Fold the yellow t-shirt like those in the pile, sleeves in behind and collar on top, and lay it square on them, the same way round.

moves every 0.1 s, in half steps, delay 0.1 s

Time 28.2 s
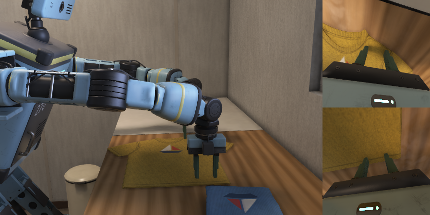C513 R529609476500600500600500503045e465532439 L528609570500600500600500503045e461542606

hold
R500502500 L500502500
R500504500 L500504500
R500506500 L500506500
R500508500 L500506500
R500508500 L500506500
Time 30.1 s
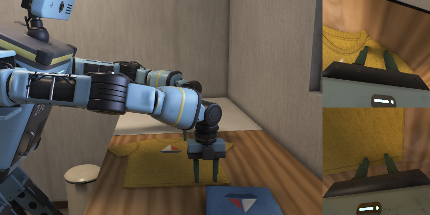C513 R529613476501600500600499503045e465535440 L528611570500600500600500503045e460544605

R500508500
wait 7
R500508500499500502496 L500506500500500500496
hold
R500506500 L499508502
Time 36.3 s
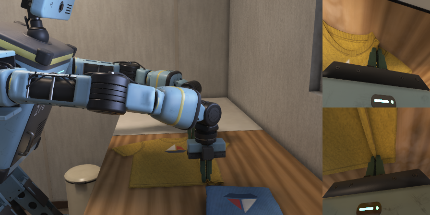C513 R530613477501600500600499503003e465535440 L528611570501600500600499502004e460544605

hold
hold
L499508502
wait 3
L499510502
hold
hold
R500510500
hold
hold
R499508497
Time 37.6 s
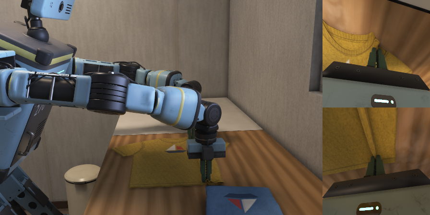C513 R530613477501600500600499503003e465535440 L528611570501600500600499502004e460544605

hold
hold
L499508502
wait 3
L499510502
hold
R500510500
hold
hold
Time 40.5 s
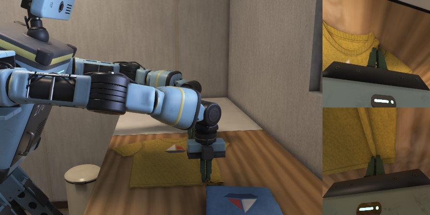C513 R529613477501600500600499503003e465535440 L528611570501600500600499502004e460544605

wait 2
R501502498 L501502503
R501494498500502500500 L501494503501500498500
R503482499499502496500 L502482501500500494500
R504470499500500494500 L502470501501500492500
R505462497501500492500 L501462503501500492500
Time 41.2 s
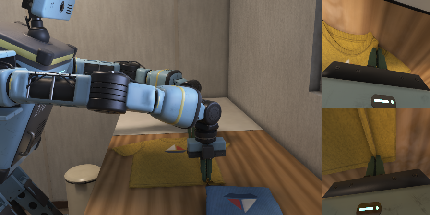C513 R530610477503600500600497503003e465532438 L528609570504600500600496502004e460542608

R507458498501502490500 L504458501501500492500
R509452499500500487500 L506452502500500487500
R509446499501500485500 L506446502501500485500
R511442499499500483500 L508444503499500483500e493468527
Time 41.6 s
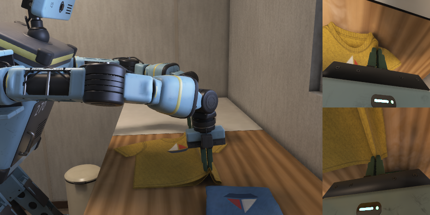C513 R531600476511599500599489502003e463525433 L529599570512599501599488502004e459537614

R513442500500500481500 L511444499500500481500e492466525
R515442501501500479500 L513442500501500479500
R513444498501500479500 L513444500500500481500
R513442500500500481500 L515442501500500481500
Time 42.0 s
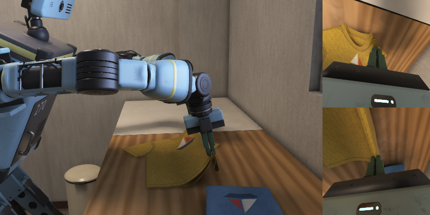C513 R534587476526597500597474502003e460518428 L531586570526596501596474502004e457531619

R515442501500500481500 L515442501501500479500
R516444501501500479500 L516442501501500479500
R517444499501500479500 L517444499500500481500
R517444499501500479500e489470490 L517444499500500481500
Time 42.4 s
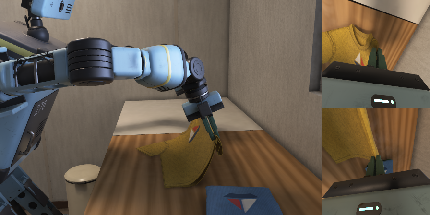C513 R537576476538592501592462502003e458513425 L534575571539592501592461502004e456527622

R517444499500500481500e489468494 L517444499501500479500
R517442499500500481500 L518444502503500480500
R519444500501500479500 L519444500502500482500e497476503
R521444501501500479500 L521442501500500481500e497472501
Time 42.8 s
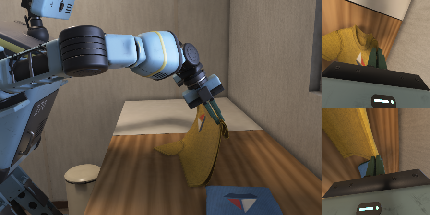C513 R541562476553585501585447502003e455506423 L538561571554584502584446502004e454521624

R521444501499500483500 L521444501500500481500
R523440501499500483500 L523442501499500483500
R525446500499500483500 L525446502501500484500
R528444499502500482500 L527444501501500484500
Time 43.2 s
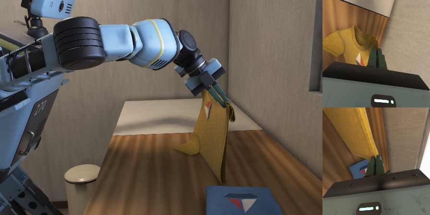C513 R546549477564577501577436502003e454502423 L543548571564577502577436502004e454517624

R530444499502500482500 L530444499501500484500
R532444500499502483500 L532444500499500483500
R532446500499500483500 L534444501500500481500
R533446503499500483500 L533446503501500484500
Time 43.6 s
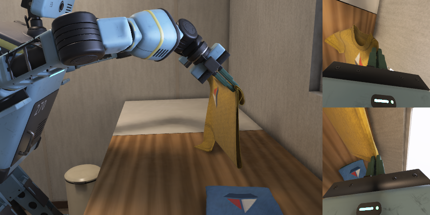C513 R551539476572569501569428501003e454500424 L549537571572569502569428501004e454515622

R534448501499500483500 L532448500501500484500e505482485
R530454499501500485500 L530454499501500485500e500482487
R528460499500500487500 L527460501500500487500
R523468501499500489500 L523468501499500489500
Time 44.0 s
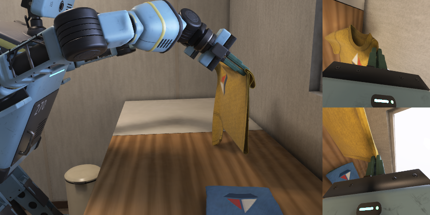C513 R558527477580560502560420501003e455499427 L556526571580560502560420501004e455511619

R518470502501500492500 L521470501499500489500
R515478501500500494500 L516478501501500492500
R511484499500500494500e501490509 L510484501
R506492500 L504492499501498498500
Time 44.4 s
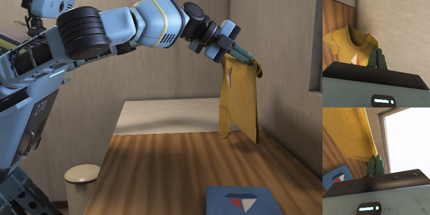C513 R563521477584555502555416501003e455497430 L561520571584554502554416501004e456510616

hold
L500502500
hold
hold
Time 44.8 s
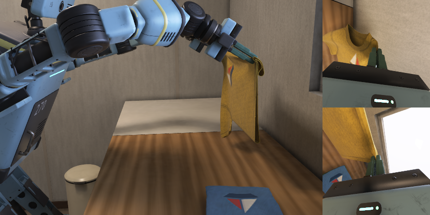C513 R564520477584554502554416501003e455497430 L561519571585553503553415501004e456509616

hold
hold
hold
hold
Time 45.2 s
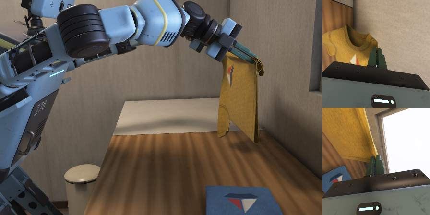C513 R564520477584554502554416501003e455497430 L561519571585553503553415501004e456509616

hold
hold
hold
hold
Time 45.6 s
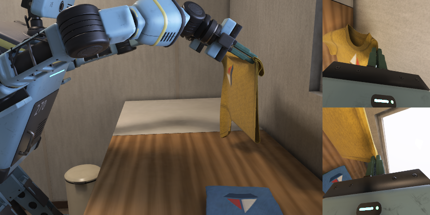C513 R564520477584554502554416501003e455497430 L561519571584553503553415501004e456509616

hold
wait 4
R500506500 L500506500
R498514499499500502500 L500514500499502502500
R496522499501500504500 L498522499499502504500
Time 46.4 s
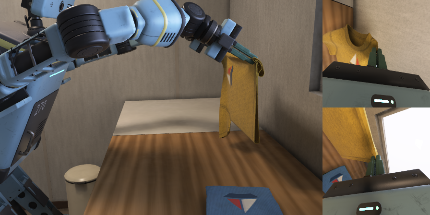C513 R563521477584554502554416501003e455497430 L561520571584554503554416501004e456510616

R494526500501500504500 L496526501500500506500
R492528499500500506500 L492528499500500506500
R485528499499500508500 L487528500500500506500
R475528500499500508500 L478528501499500508500
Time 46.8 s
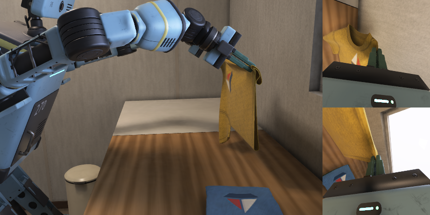C513 R561528477581558502558419501003e455499429 L559526571582558502558418501004e456512617

R462526500499500508500 L466526501499500508500
R452522499499500508500 L452522499499500508500
R448520499499500508500 L444522498501500511500e485498533
R446522499501500511500 L443524500501500511500e484496530
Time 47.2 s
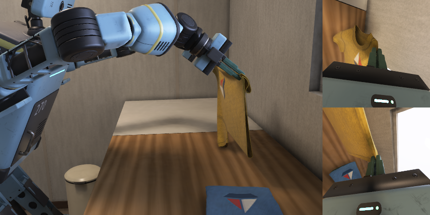C513 R553532477578562502562422502003e453499425 L551531571578562502562422501004e454513621

R446524497501500511500 L445524501499500510500e486500529
R450526498499500508500 L450526498499500508500e485504527
R454532499499500508500 L452530499499500508500
R456532500500500506500 L456532500499500508500
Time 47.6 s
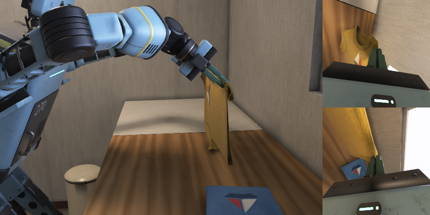C513 R540539476573568502568427502003e449499417 L538538570573568501568427502004e450514629

R458534501500500506500 L456534500500500506500
R458536499500502506500e491502484 L456536498500500506500
R458538499499500508500e490500486 L458536499500500506500
R458538499499500508500 L458538499500500506500
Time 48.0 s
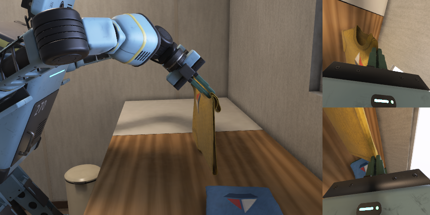C513 R532545476571571501571429501003e447499414 L530544570571571501571429502004e448516632

R458540499500500506500 L458540501501500509500
R458538501500500506500 L458538499499500508500
R458538499500500506500 L458538499500500506500
R458540499500500506500 L458538501500500506500e488508517
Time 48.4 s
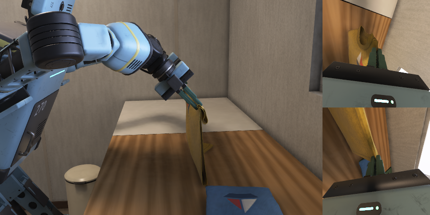C513 R523554476567574501574433502003e446501411 L521553570567574501574433502004e446519636

R460540499500500506500 L458540499500500506500
R460540499 L460540499501500504500
R460542499501500504500 L460542499501500504500
R462542500501500504500e496506492 L460540499501500504500
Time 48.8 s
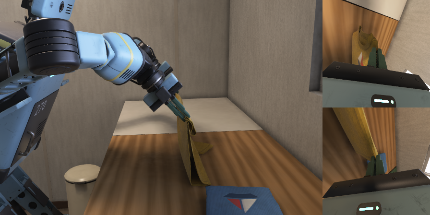C513 R513564476564577502577436502003e444505407 L511563570564577501577436501004e444523640

R462542500498500506500e498506493 L460542499500500506500
R460542499498500506500 L460542499
R460542499 L460544499499500504500
R462542500501500504500 L460544499501500504500
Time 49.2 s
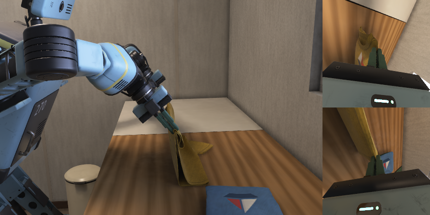C513 R504573476561579501579439502003e444508406 L502572570561579501579439501004e442527642

R463544498501500504500 L460542499500500506500
R461544497501500504500 L461542497
R460542499501500504500 L460542499499500504500
R460542499499500504500e507514498 L460542499501500504500e496512505
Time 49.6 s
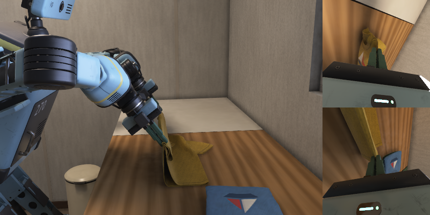C513 R495583475559581502581441502003e444513404 L493582570559581501581441502004e440532643

R462542500499500504500e506516502 L462542500501500504500
R462544500501500504500e505520497 L461542497
R460544499501500504500e504520499 L460542499499500504500
R460544499499500504500 L460542499501500504500
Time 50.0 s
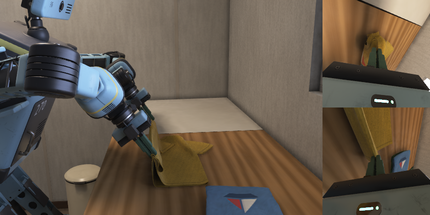C513 R487592475556583502583444502003e445517404 L485591569557582501582443502004e439535644

R460540499499500504500 L460542499501500504500
R460540499 L460540499
R463540498501500503500 L462540500499500504500
R465536499501500504500 L465536499
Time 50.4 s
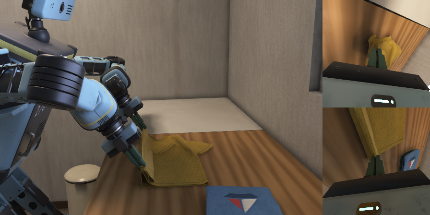C513 R479600475555584501584445502003e446521404 L477599569555584501584445502004e439540645

R468532500 L468532500501500503500
R473526499 L473526499
R477522499 L477520499e499508497
R484518499 L482516498499500502500
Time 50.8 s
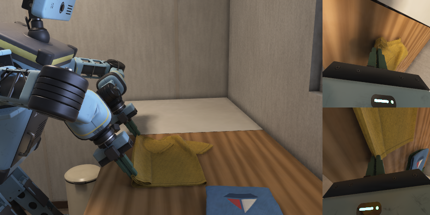C513 R473606475553585501585447502003e447527404 L471605569554584501584446501004e438545645

R487512500499500502500e499516502 L487512500
Re497514497 L494508500
hold
R500500500
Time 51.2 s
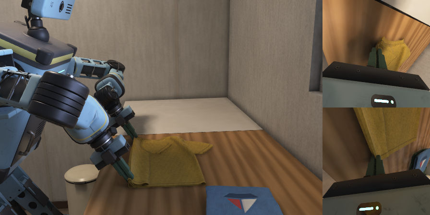C513 R470608475553585501585447502003e446530404 L468608569553585501585447501004e437546644

hold
hold
R500500500500500500519 L500500500500500500518
hold
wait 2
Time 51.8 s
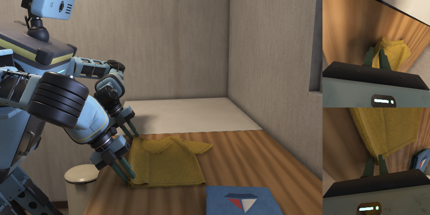C513 R470608475553585501585447502022e446530404 L468608569553585501585447501022e437546644

hold
R496500501 L496500501
R494500500 L492500499
R489498501499500502500 L489498501499500502500
R487496500501500504500 L487496500501500504500
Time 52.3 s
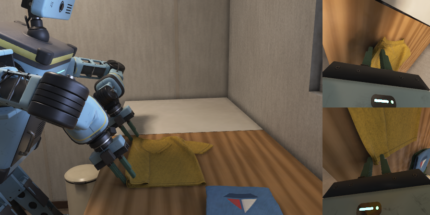C513 R470608475553585501585447502022e446530404 L467608569553585501585447502022e437546644

R489492501501500504500 L489490501500500506500
R490490499500500506500 L490486499500500506500
R492484499500500506500 L492482499500498506500
R494478500499500508500 L494478500499498508500
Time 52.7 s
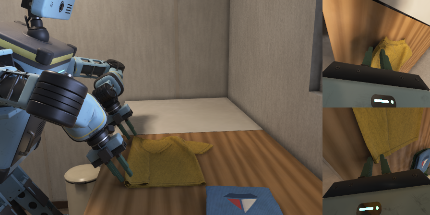C513 R467607475549587501587450502022e446529403 L465606569549587501587451502022e437545645

R498472499499500510500 L498472499501500511500
R502468501499500515503e495460496 L502466501499500515504
R508458501499500521500 L510458501500500519500
R516448501499500523505 L518450502501500523503
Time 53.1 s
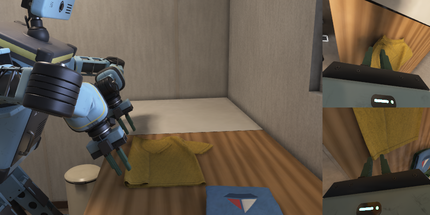C513 R467600475541591501591459502025e444520402 L464598569540591501591460502026e438538645

R525452502501500523500 L525452500499500523500
R530460504501500522504 L533458496499500521504
R541466510500500519500 L545464492500500519500
R549468516499500516503 L557468487501500517503e528474472
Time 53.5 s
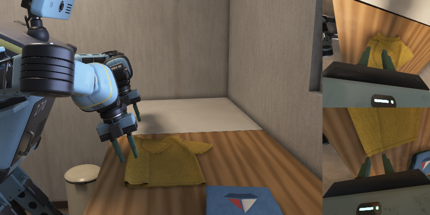C513 R471591475527596501596473502033e443514402 L469589569527596501596473502033e440533644

R556474523499500515500e523480537 L563474487499500516500e527478469
R558480523499500515504 L568480487499500516504
R556484523500500513500 L567488489500500513500
R548494520500500513500 L565498490501500511500
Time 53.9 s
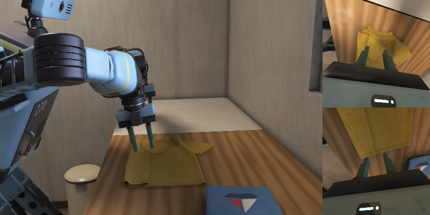C513 R483585480516599500599484503040e448510410 L483583566514599500599486502040e446528637

R544498519501500511500 L562500491499500508500
R540500518500500506500 L562500491500500506500
R539500517500500506500 L560500491501500504500
R535500516500500506500 L560500491501500504500
